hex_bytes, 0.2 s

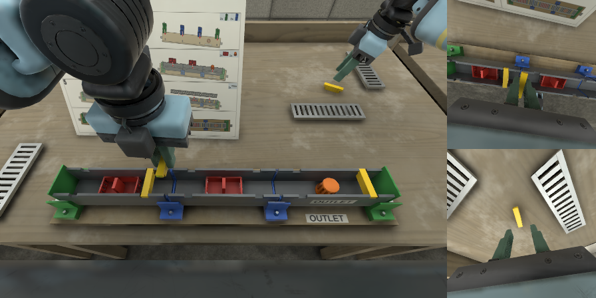R 333 348 498, -24 96 11, -45 -1 -89, 37. L -99 284 170, 0 100 0, 100 0 -8, 11. Base. Head 0 56. Camera 415, 0 83 56, 100 0 0

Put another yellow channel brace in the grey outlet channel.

800800800800800800A9B83196185580680174FEF3800800800800800
